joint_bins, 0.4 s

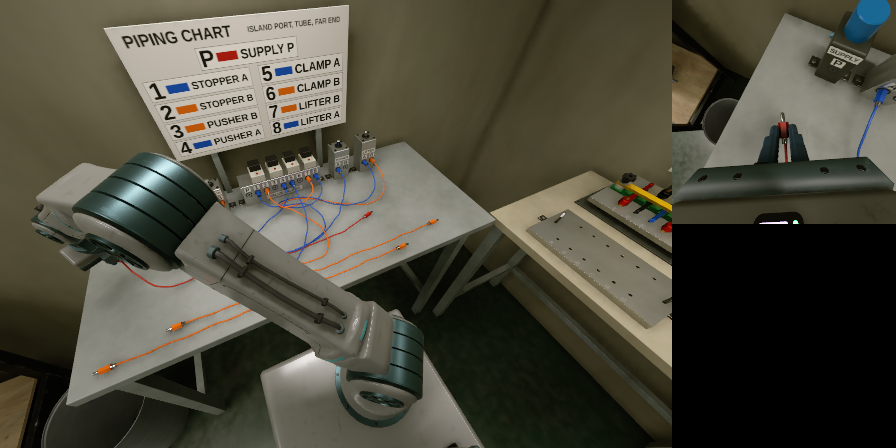R joints -52 40 -9 82 -2 34 17, 548 476 94, 36 21 -91, 52 -86 0, 13. Torso joints 480. Base. Head -24 49. Camera -6 119 638, 60 -27 -76, -41 -91 0

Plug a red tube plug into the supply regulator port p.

115 141 100 111 130 144 180 0 128 128 128 128 128 128
